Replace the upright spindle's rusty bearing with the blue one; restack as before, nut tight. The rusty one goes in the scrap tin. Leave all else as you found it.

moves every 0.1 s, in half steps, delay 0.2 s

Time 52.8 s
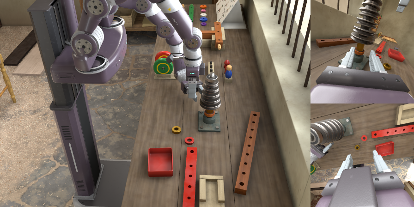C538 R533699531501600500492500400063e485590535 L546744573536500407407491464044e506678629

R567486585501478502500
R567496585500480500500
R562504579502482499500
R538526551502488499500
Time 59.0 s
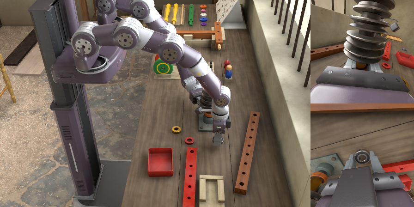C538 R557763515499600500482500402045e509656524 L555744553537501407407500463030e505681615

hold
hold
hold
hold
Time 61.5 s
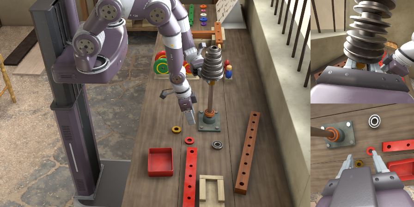C538 R531741535531595498497499400062e497618537 L555702553537503407407499463030e507636614

R496482537503488465500
R497482539503488465500 L494472496
R497482539503488465500 L494476496
R496480537503490465500
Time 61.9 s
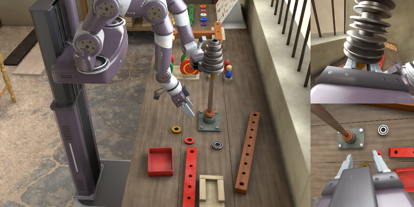C538 R531738543555584503506500400062e494620542 L555698553537503407407499463030e507632614

R495480536504490467500
R495484531504490471500
R493490519503494483500
hold
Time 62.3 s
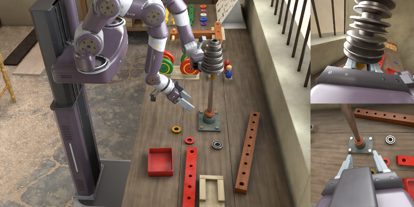C538 R531734551572569510513500401062e493625547 L555697553537503407407499463030e507632614

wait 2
R496496500
L494476496
L494468496
L494456496
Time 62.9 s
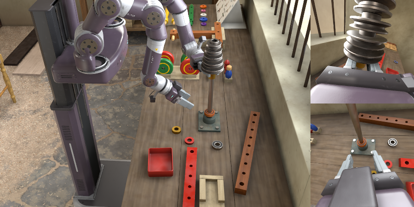C538 R531734552574567511514500401062e493626547 L555697553537503407407499463030e507632614

L494442496
L496434497
L505438511494498496500
L519448526494494496500
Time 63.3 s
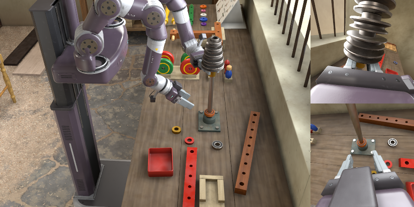C538 R531734552574567511514500401062e493626547 L555692553537503407407499463030e505626615

L531468541496490497500
L538480548496488497500
L535488550496488497500
L532486549496488497500
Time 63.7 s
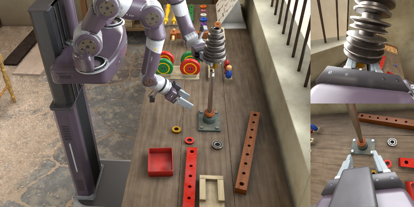C538 R531734552574567511514500401062e493626547 L559686559541502409409499459030e505624619

L531486547498486496500
R498498501 L531484547498486496500
R517502503 L529488546499488498500e514508524
R539504508 L531488547499488498500e516508524
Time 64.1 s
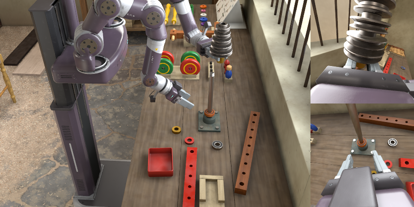C538 R531734552574567511514500401062e493626547 L568687570550501413413500450030e507625625

R558508510 L531490547499488498500e513502523
R567510510 L530486543499490498500
R562508508 L520486533497492499500
R547504506 L510486522498494496500
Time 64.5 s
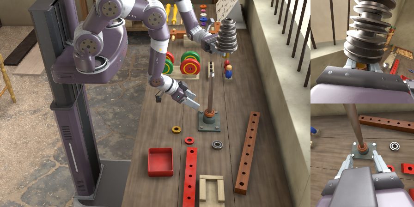C538 R541736553574567511514500401062e496629547 L575687580557501418418500443030e509625630

R521500503 L502488508
R503498501
hold
L495486498
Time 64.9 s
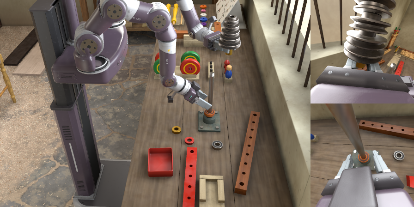C538 R551738555574567511514500401062e497630548 L578687584560501420420500440030e509625631

L496486500496500497500
L496488500
R502506499
R513524500
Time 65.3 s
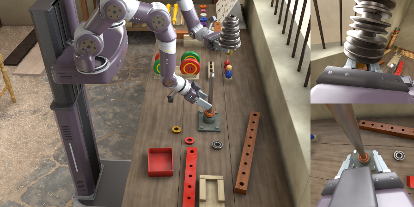C538 R551738555574567511514500401062e497630548 L578687584560500420420500440030e509626631

R521544503
R524556504
R519554502
R506540499
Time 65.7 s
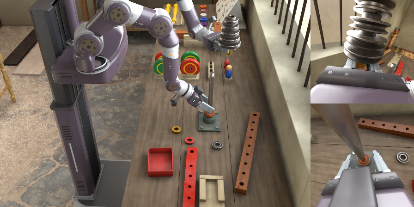C538 R556747555574567511514500401062e500640548 L578687584560500420420500440030e509626631

R497524499
hold
hold
R496496500500500500460
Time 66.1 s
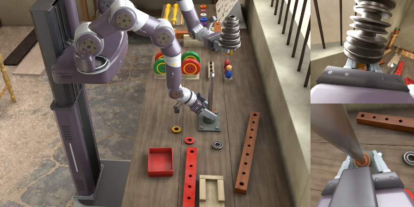C538 R557754555574567511514500401062e501647548 L578687584560500420420500440030e509626631

R496498500500500500460
R496498500500500500460
R495498498500500500490
R495498498500500500490
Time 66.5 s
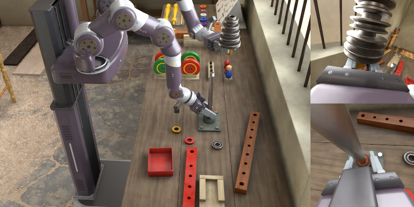C538 R557754556574567511514500401045e501646548 L578687584560500420420500440030e509626631

R495498498500500500490
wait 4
R495488498
R495480498
R495464498
R495448498
R495442498
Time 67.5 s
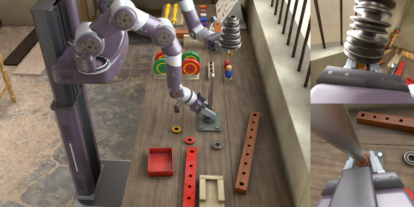C538 R557752556572568511514500401045e501644548 L579688584560500420420500440030e509626631

R495444498
R492436497
R492436497
R492442497
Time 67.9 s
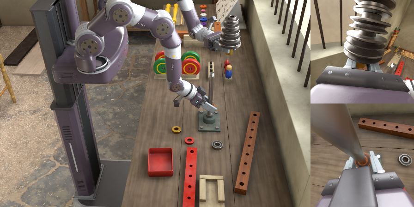C538 R557742556573568511514500401045e499635548 L579687584560500420420500440030e509626631

R492442497
R492444497
R491444495
R491444495
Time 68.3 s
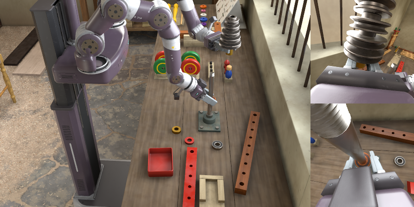C538 R557732556573568511514500401045e497626548 L579687584560500420420500440030e509625631

R491444495
R491446495
R491446495
R491444495
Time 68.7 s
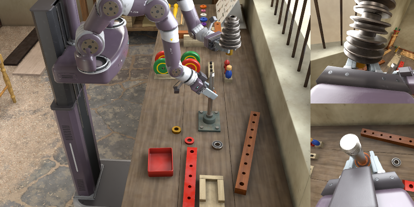C538 R557724556573568511514500401045e495618547 L579687584560500420420500440030e509626631

R491444495
R491444495
R491444495
R489442496
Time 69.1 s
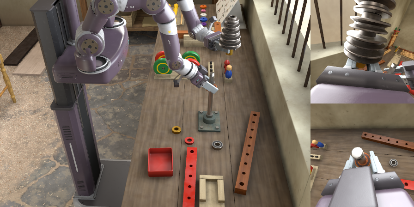C538 R557716556573568511514500401045e491611547 L579687584560500420420500440030e509626631

R489442496
R489444496
R489446496
R489452496
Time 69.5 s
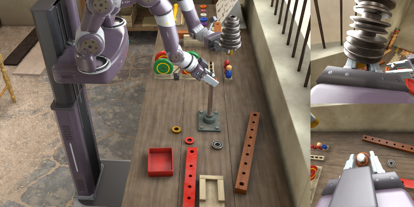C538 R557708556573568511514500401045e487604546 L579687584560500420420500440030e509626631

R489460496
R491472495
R491478495
hold
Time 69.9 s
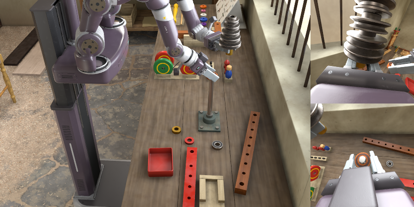C538 R557703556573568511514500401045e485600546 L579687584560500420420500440030e509626631

hold
R489468496
R489456496
R489448496
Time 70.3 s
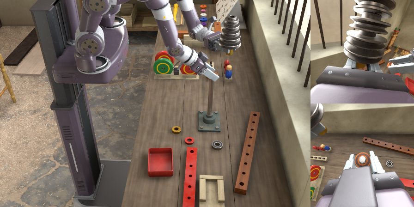C538 R557702556573568511514500401045e484599546 L579687584560500420420500440030e509626631

R489446496
R491448495
R496464495
R485478478500504500500
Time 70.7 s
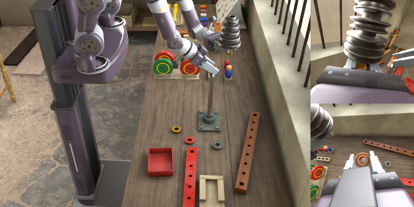C538 R556692555574567511514500401045e479593545 L577687584560500420420500440030e509626631

R467486458500510500500
R446492437499514498500
R430496423499518498500
R425514421499518503500
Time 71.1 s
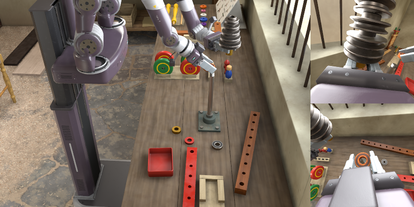C538 R550690547574567506508500400045e473589541 L579688584560500420420500440030e510626631

R429536425499516503500
R433552430500516504500
R438560434500516504500
R437564437500518504500
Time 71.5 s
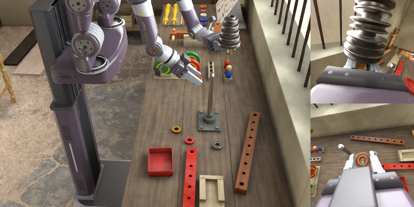C538 R535697531573568498496500400045e472590535 L578687584560500420420500440030e510626631

R435564438500518504500
R432562437500520504500
R431564435500520504500
R431564435498522505500
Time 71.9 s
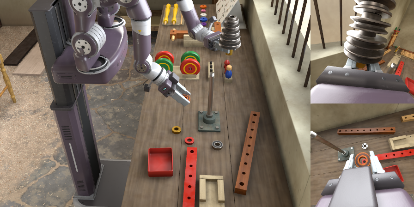C538 R522711518570571489483501401045e477601526 L578687584560500420420500440030e510626631

R433564434501524506500
R433562434501524506500
R433562434500526504500
R431562435500528504500
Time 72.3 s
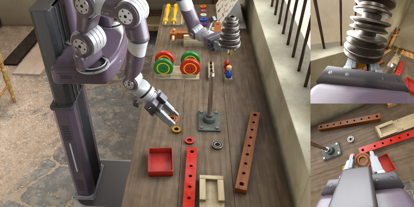C538 R508725504564574478467500405045e478614512 L578687584560500420420500440030e510626631

R433562439502528504500
R442552448502524504500
R454538460500518504500
R472520478499510503500
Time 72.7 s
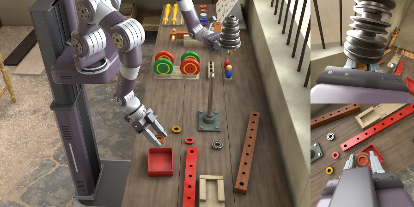C538 R496738491557576468450501413045e473627499 L578687584560500420420500440030e510626631

hold
R496498500500502500500
hold
R497500504
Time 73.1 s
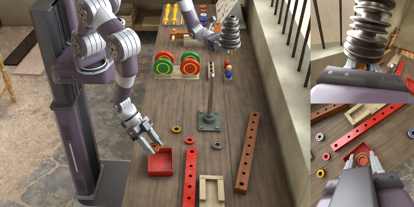C538 R493741488554576465446500416045e471630497 L578687584560500420420500440030e510626631

R506514508500496500500
R515532513500492500500
R520550515500492500500
R519562513500492500500 L496488502497500499500
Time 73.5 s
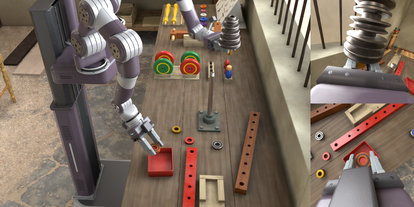C538 R495746489555577467448500414045e473634498 L578687584560500420420500440030e510626631

R509560509
R500548504 L496486500
R495534503
R497530499500500500510
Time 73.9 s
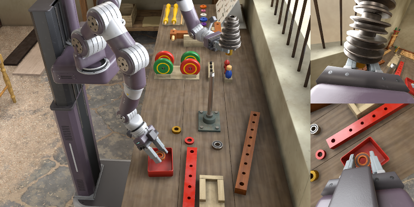C538 R498759491556577468451500413045e476647499 L578687584560500420420500440030e510626631

R499520498500500500508
hold
R496496502
hold
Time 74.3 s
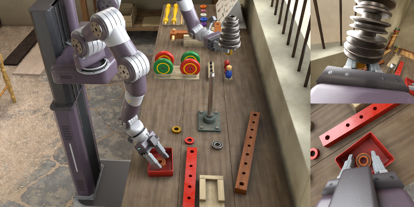C538 R499764491556577469451500413053e477652499 L578687584560500420420500440030e510626631

hold
hold
R496472502
R495442498
R490424485499506498500
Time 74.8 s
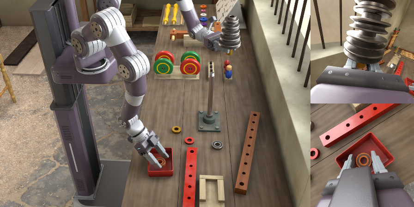C538 R498763491556577469451500413053e477649499 L578687584560500420420500440030e510626631

R485420465498516496500
R479442437497524495500
R470472414497532495503
R465490404497536495500
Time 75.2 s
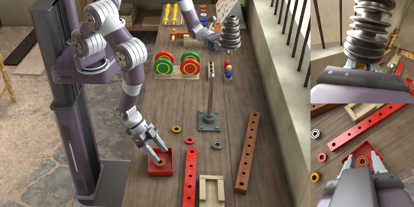C538 R497747486554576464445500417053e473635496 L578687584560500420420500440030e510626631

R463496400496536495505
R462496396494534496500
R462494396494532496500
R461494395494532496500
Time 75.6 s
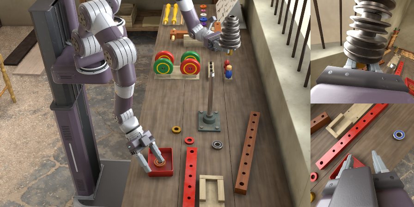C538 R490746465546573449426500433058e465635488 L578687584560500420420500440030e510626631

R461494395494532496500
R460496397494528496500
R462496401495526498503
R466496414495522498500
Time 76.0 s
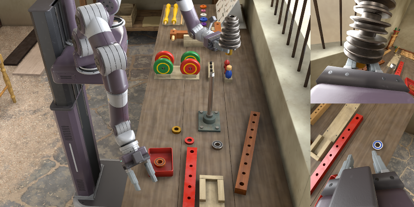C538 R482746442535569437413500452058e459637481 L578687584560500420420500440030e510626631

R474494437496516500500
R484494466497510499500
hold
hold
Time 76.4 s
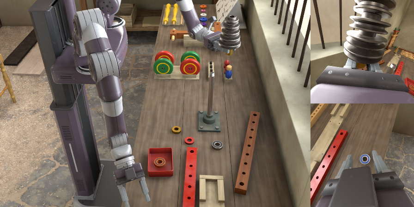C538 R476745425527567431407500464061e456638478 L578687584560500420420500440030e510626631

hold
hold
hold
R501524497500498500500
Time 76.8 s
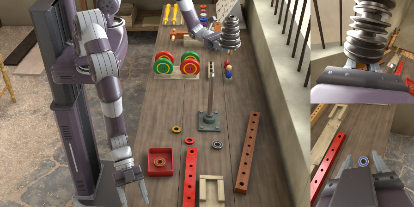C538 R476745425526567430406500465061e456638478 L578687584560500420420500440030e510626631

R505552493
R506564495
R505562496
R500550500
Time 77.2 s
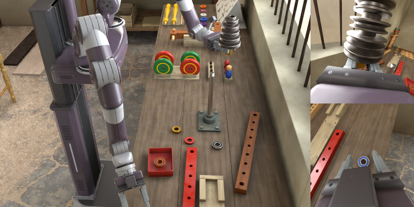C538 R478755423527567431407500464061e457648476 L578687584560500420420500440030e510626631

R496536502
R495518504
hold
hold
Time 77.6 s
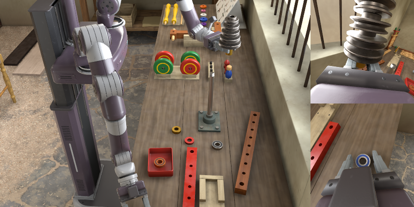C538 R478764423527567431407500464061e457657476 L578687584560500420420500440030e510626631

R498498501500498500460
R498498501500498500460
R496496502500500500460
R496496502500500500490
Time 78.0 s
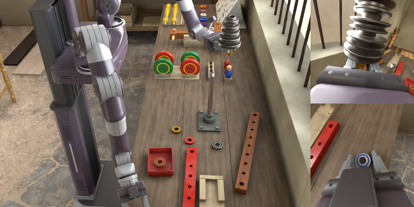C538 R478764423527567431407500464046e457657476 L578687584560500420420500440030e510626631

R496496502499500498490
R496496502499500498490
hold
hold
hold
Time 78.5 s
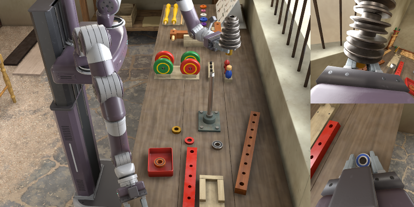C538 R478764423527567431407500464046e457657476 L578687584560500420420500440030e510626631

hold
R496470502
R497440504
R505418515500498500500
R516410532500494500500
R530420554500488500500
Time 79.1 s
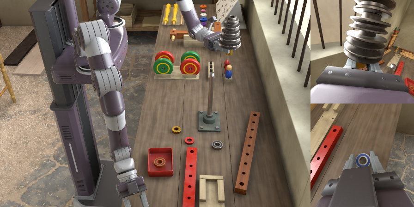C538 R479754424527567431407500463046e458646477 L578687584560500420420500440030e510626631

R542436573500482500500
R548448581499478498500
R549452585499476498500
R551450589499476498500
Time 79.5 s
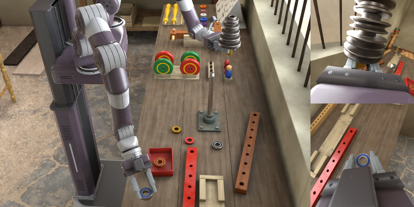C538 R487739438535567435412500453046e463632484 L578687584560500420420500440030e510626631

R549450589500474500500
R548452588500474500500
R549452589499472498500
R550452591501470497500
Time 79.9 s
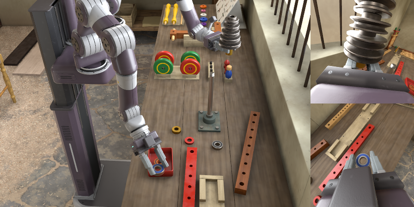C538 R499729457546567442422499438046e469621494 L578687584560500420420500440030e510626631

R550450591502470499500
R548452588500470500500
R548452588499470498500
R549450589501468497500
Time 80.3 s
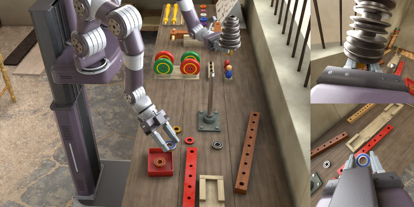C538 R511719476557567453437499422046e473611506 L578687584560500420420500440030e510626631

R548450592502468499500
R548452592502468499500
R548452590501470497500
R548450590501470497500
